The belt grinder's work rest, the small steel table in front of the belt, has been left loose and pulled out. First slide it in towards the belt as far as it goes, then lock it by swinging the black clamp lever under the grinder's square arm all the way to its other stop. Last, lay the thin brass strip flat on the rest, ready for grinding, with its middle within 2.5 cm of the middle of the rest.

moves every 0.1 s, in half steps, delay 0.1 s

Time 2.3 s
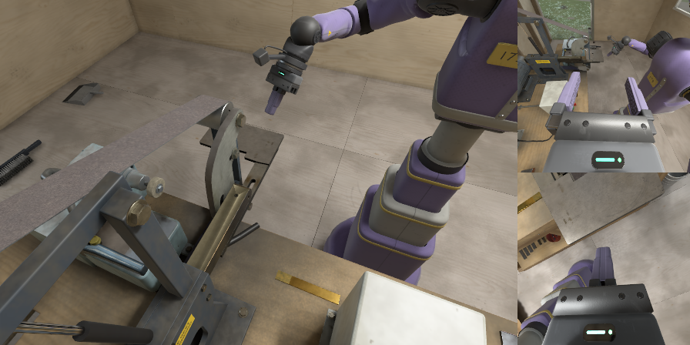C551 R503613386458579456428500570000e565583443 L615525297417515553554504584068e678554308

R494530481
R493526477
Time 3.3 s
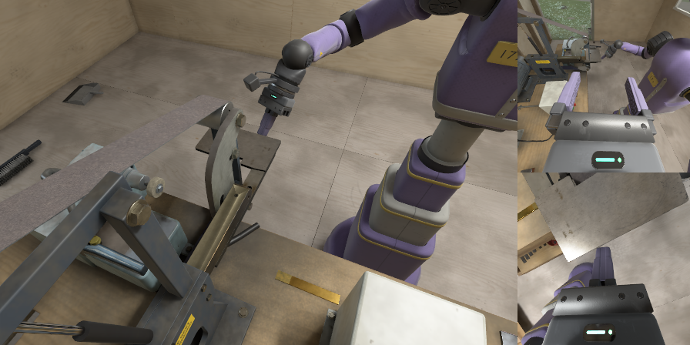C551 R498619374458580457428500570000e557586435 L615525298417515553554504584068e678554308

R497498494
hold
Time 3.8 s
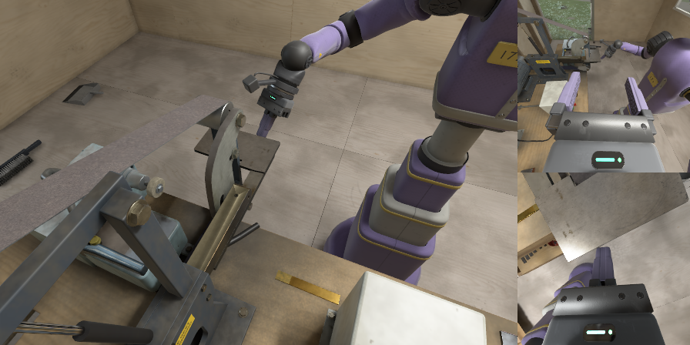C551 R498619374458580457428500570000e556586434 L615525298417515553554504584068e678554308

R495498486
hold
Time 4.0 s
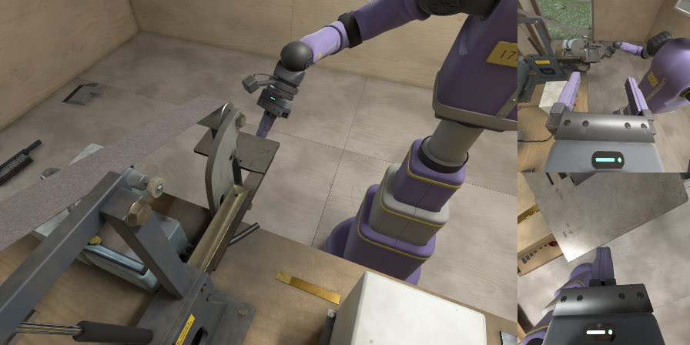C551 R498619373458580457428500570000e556587434 L615525298417515553554504584068e678554308

hold
hold
R498498491
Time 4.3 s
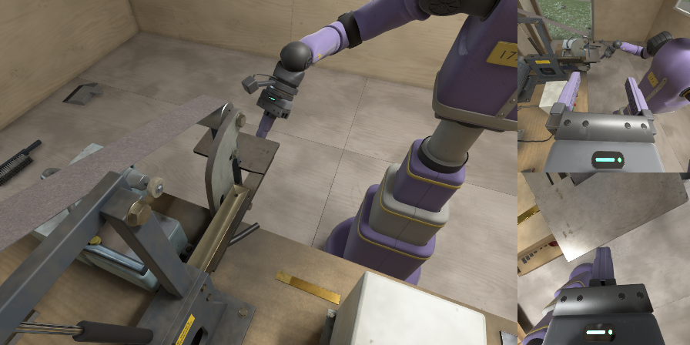C551 R498619373458580457428500570000e556587434 L615525298417515553554504584068e678554308

R496498490
hold
R496498490
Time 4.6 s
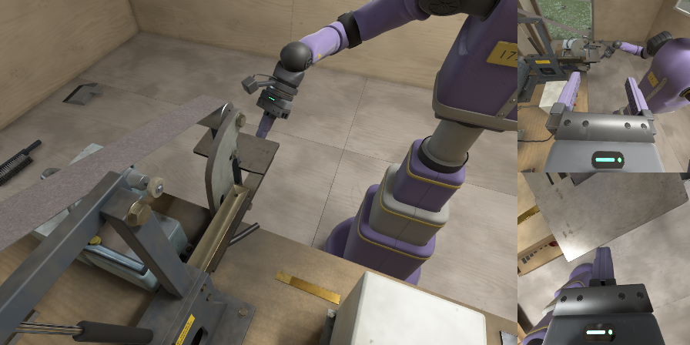C551 R497619373458580457428500570000e555587434 L615525298417515553554504584068e678554308

hold
hold
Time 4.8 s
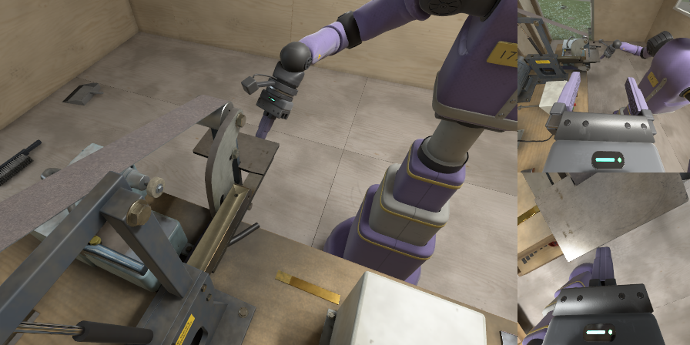C551 R497619373458580457428500570000e555587433 L615525298417515553554504584068e678554308

hold
R508486503497500500500
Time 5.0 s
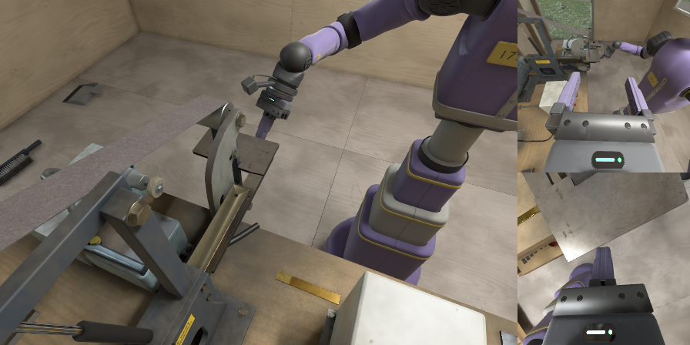C551 R497619373458580457428500570000e555587433 L615525298417515553554504584068e678554308

R517470506494500497540
R525454477489498491540
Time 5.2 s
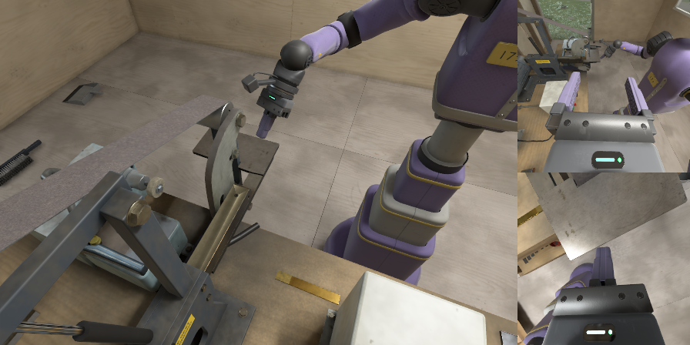C551 R499616373459580455428502570002e556586435 L615525297417515553554503584068e678554308

R530444441485498489540
R535446422485502489540 L505498506
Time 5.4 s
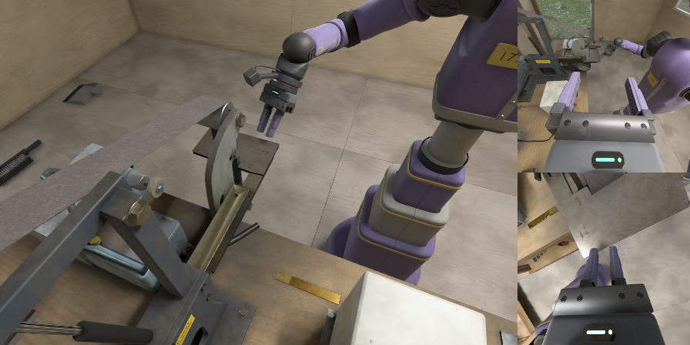C551 R502610366463579451428509569031e553586433 L615525297417515553555504584068e678554308

R538454414486506488537
R538470408492512491500
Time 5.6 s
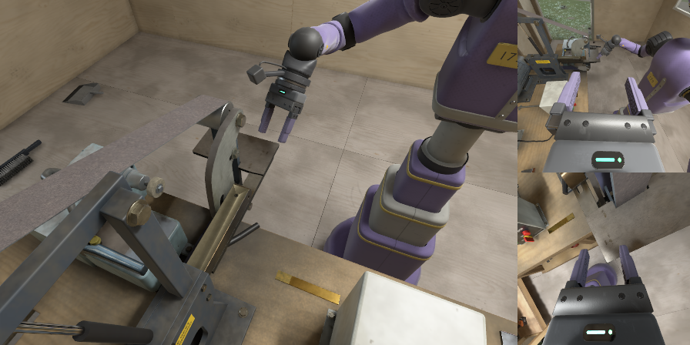C551 R506605357465578448430515570060e549586428 L615525297417515553555504584068e678554308

R533486405497518494500
R519508407501524499500
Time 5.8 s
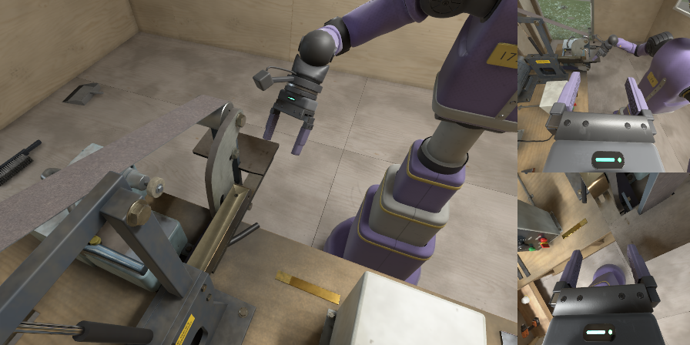C551 R509604346463578450436517575068e543585420 L615525297417515553554504584068e678554308

R504526412506528503500
R489538416508528509500
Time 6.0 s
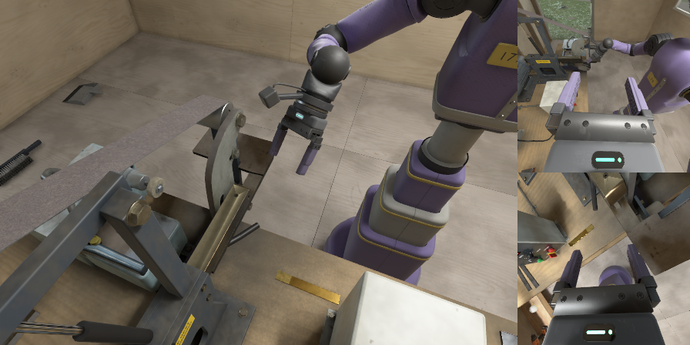C551 R509607336457579456444515582068e539586410 L615525297417515553554504584068e678554308

R477548421509528510500
R470554428509526510500e498498397
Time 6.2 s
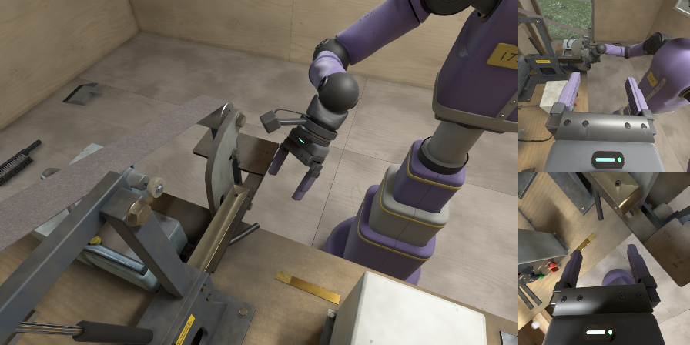C551 R506612327450579465453510588068e540589398 L615525297417515553554504584068e679554308

R465554435511524512500e485466406
R465544453508520512500e488462422
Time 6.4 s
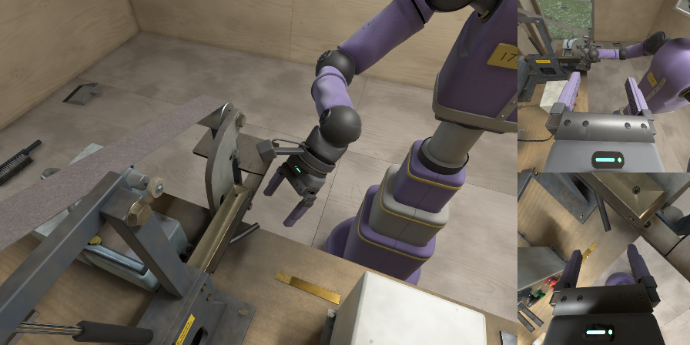C551 R502619319444578473461504592068e538585388 L615525297417515553554504584068e679554308

R473528470505514509500e497474440
R486514488e502488463
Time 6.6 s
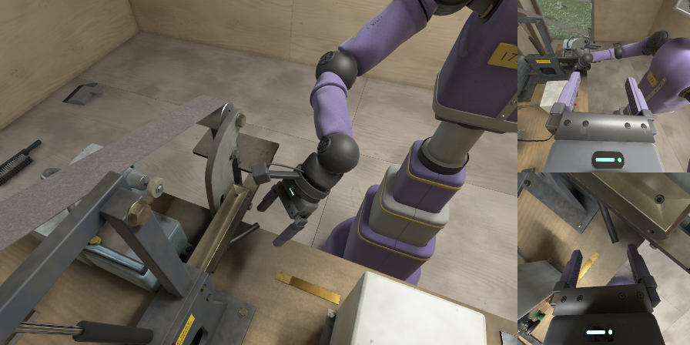C551 R499622315440577478467500594068e538582381 L615525297417515553554504584068e679554308

hold
hold
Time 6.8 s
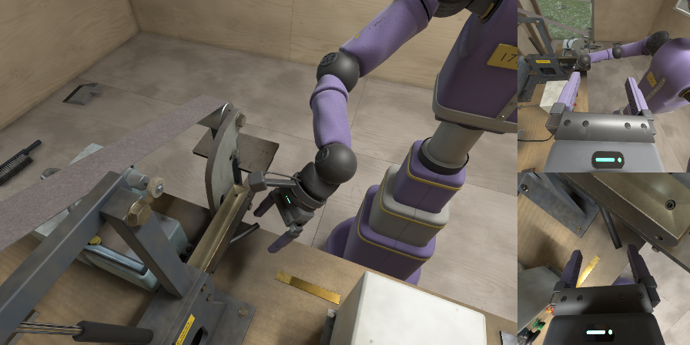C551 R498623314439577479467500594068e538582380 L615525297417515553554504584068e679554308

hold
R501498501
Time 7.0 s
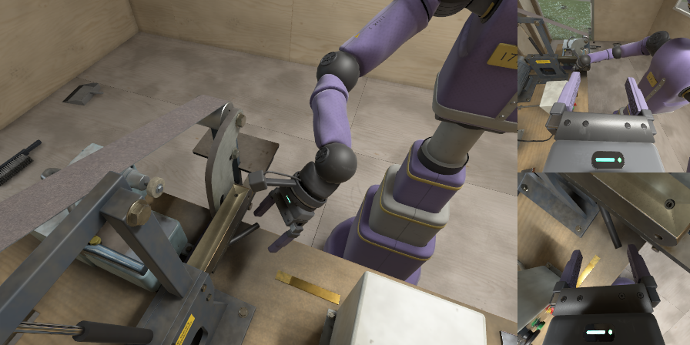C551 R498623315439577479467500594068e538582380 L615525297417515553554504584068e679554308

hold
R503498503
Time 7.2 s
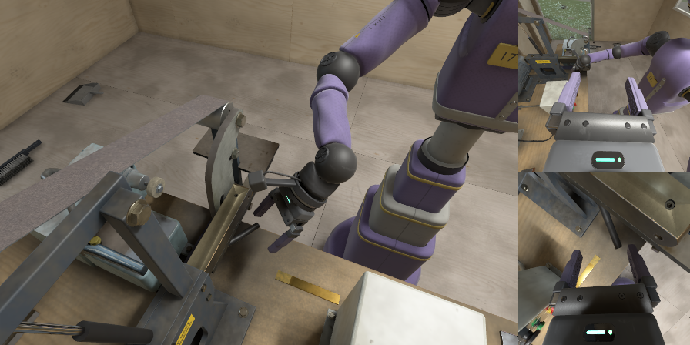C551 R498623314439577479467500594068e538582380 L615525297417515553554504584068e679554308

R504496504
hold
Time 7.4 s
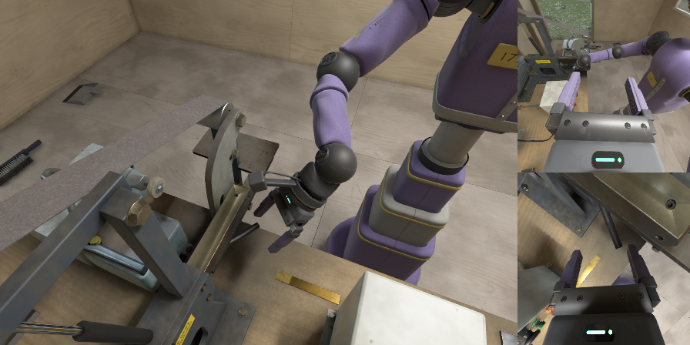C551 R499623314439577478467500594068e537582381 L615525297417515553554504584068e679554308

hold
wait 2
L501504504
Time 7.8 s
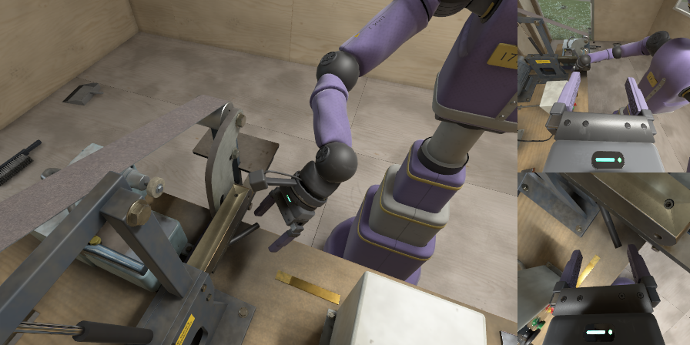C551 R499623315439577479467500594068e537582381 L615525297417515553554504584068e679554308

Re499506493 L501508504e492512497
R501496501e497512494 L503512503e489518497
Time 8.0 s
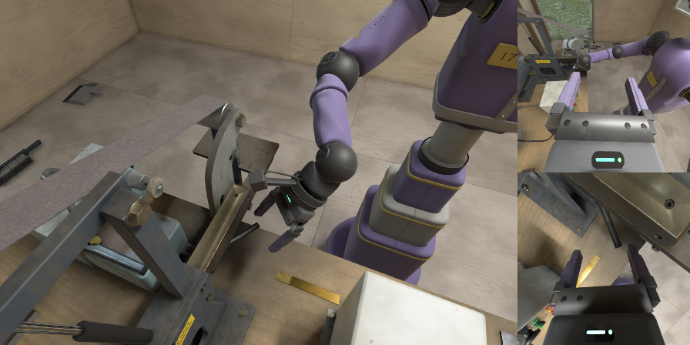C551 R499623315439577478467500594068e537582381 L615526297417515553554504584068e679555308

R500496503e496514493 L503518503e490522495
Re495514494 L501522504e492524497
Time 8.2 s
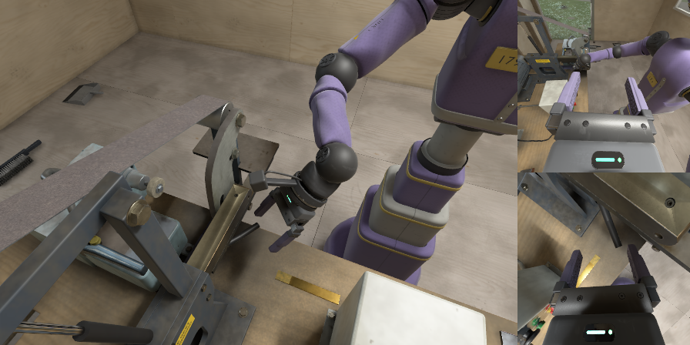C551 R499623314439577478467500594068e537584381 L615527297417515553554504584068e678558308

Re495518494 L501524504e490528495
R503496503e495520494 L500528503e490530495
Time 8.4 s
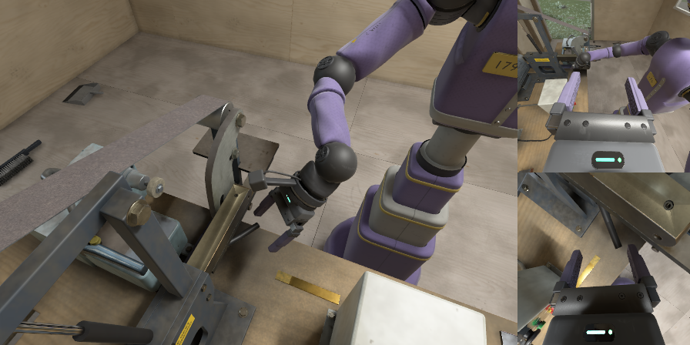C551 R499623315439577479467500594068e536586381 L615530297417515553554504584068e678561308

Re493522493 L500532503e493534495
Re495526491 L503534503e493538495
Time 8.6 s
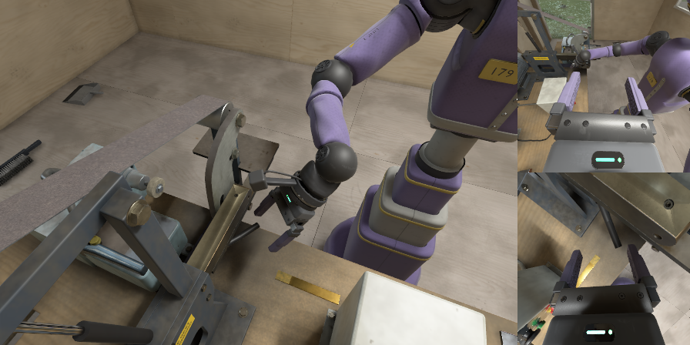C551 R499622315439577478467500594068e535588381 L615534297417515553554504584068e678565307

Re495528491 L503536503e493540495
Re493526490 L501538504e493542495
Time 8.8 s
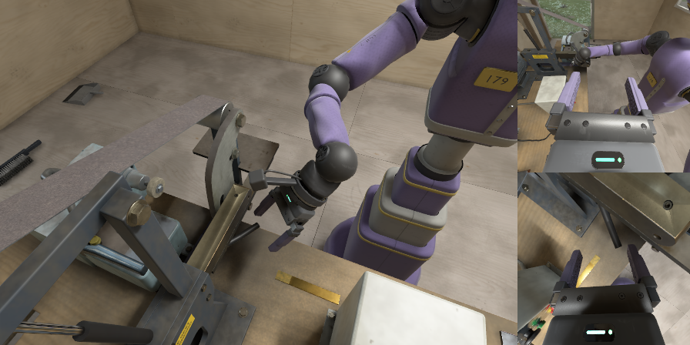C551 R499622315439577478467500594068e534591381 L615538297417515553554504584068e678569307

Re493526490 L501540504e493544495
Re493526490 L503542503e493544495
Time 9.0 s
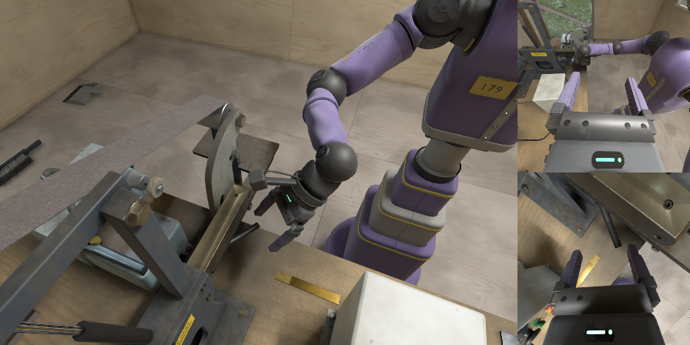C551 R499622315439577479467500594068e533594381 L615543297417515553554504584068e677574307

Re494526487 L503542503e493544495
Re494526487 L503542503e496544496
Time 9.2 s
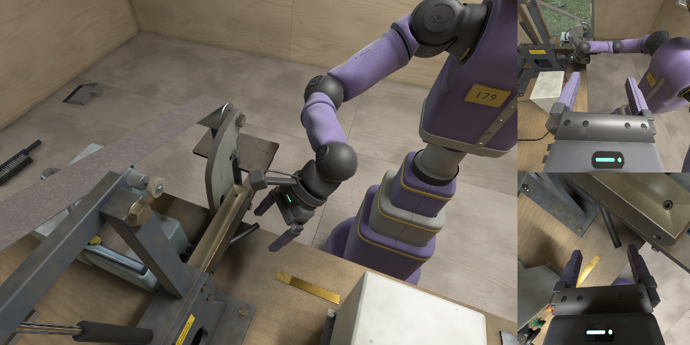C551 R499622315439577478467500594068e532597380 L615547297417515553554504584068e677580307

Re494528487 L503542503e495544494
Re495528486 L501540504e492544494
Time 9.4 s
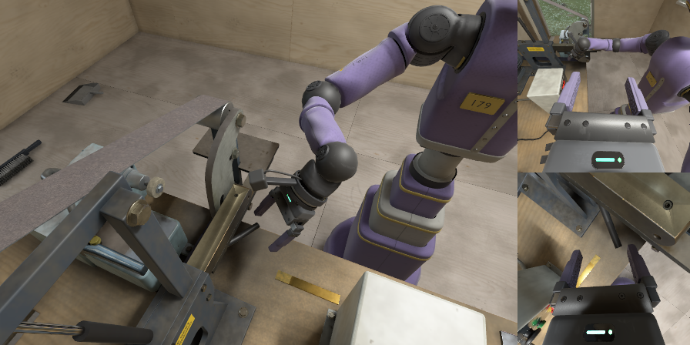C551 R499622315439577479467500594068e531600380 L615552297417515553554504584068e678585306

Re497528484 L500538503e492542494
Re497526484 L501538501e495540494
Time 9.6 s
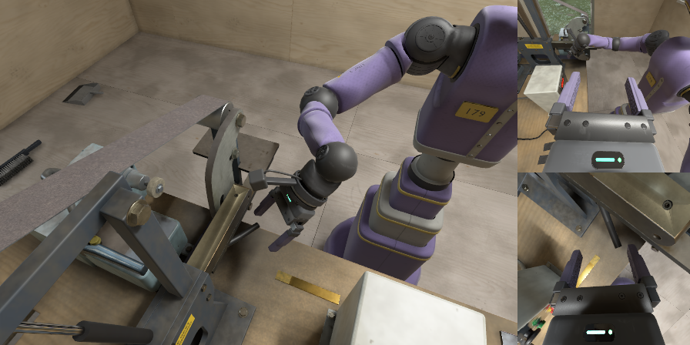C551 R499622315439577478467500594068e530603379 L615557297417515553554504584068e677590306

Re497526484 L503534503e495540494
R501500501e497526484 L501530504e492538494
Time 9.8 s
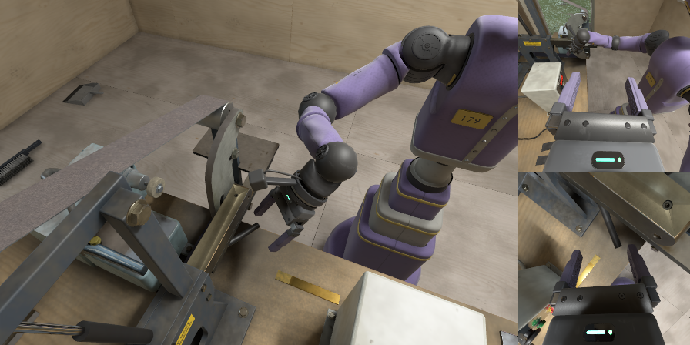C551 R499622315439577478467500594068e529606378 L615561297417515553554504584068e677594305

Re497522484 L501528504e492534494
Re498518486 L503524503e493528495
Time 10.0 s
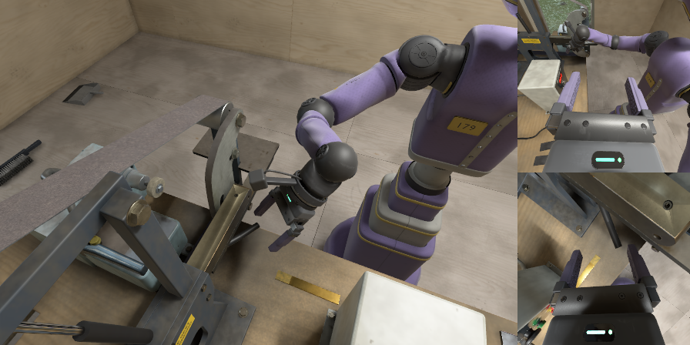C551 R499622314439577478467500594068e529609376 L615565297417515553554504584068e677598305

Re499514487 L503520503e493524495
R503500503e499510490 L501516504e494520497
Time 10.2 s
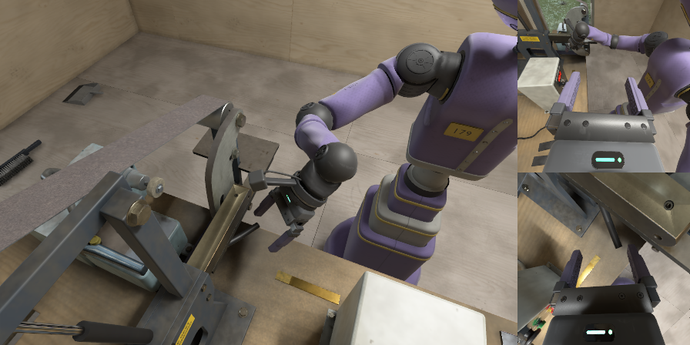C551 R499622314439577478467500594068e528610376 L615567297417515553554504584068e677601305

Re500508492 L501512504e494514497
L503508503e493512498
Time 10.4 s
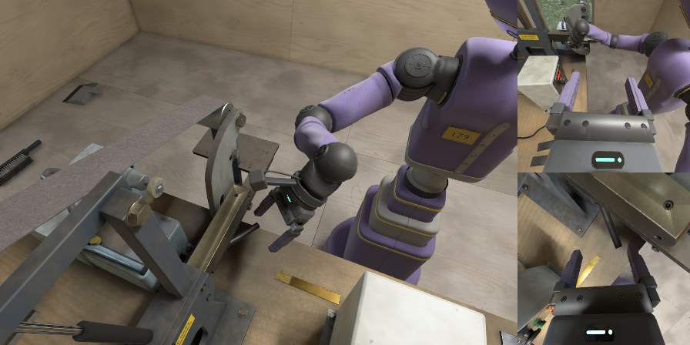C551 R499622315439577479467500594068e528611375 L615569297417515553554504584068e677602304

L503504503e494502497
Le496500498
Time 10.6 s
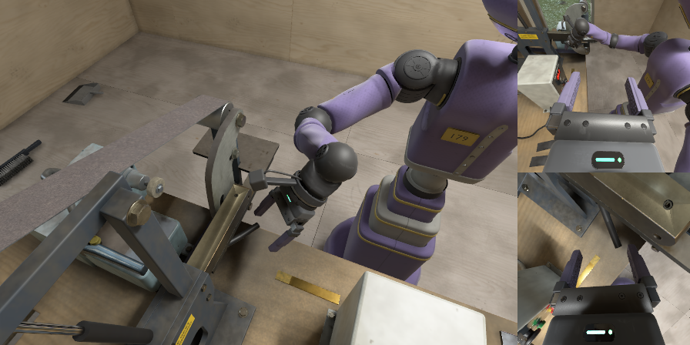C551 R499622315439577479467500594068e528612375 L615570297417515553554504584068e677603304

hold
hold
